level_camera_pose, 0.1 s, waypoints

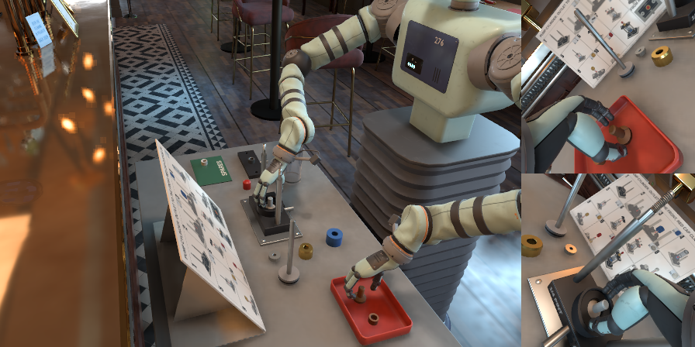R 35 678 873, 0 100 0, -79 0 -62, 43, tips 13 11 105, 20 66 105, 6 67 105. L 235 709 590, 0 100 0, 95 0 31, 41, tips 12 -11 104, 20 -65 105, 5 -65 105. Base. Camera 750, 1 56 83, 100 -1 0
R509669468500600500421500438043t500500500i500500500m500500500 L559677398500600500595500531041t500500500i500500500m500500500 B500500500

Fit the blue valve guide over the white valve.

R509669468500600500421500439074t500484500i500516500m499516500 L559677397500600500595500531056t500506500i500491500m500492500 B500501500
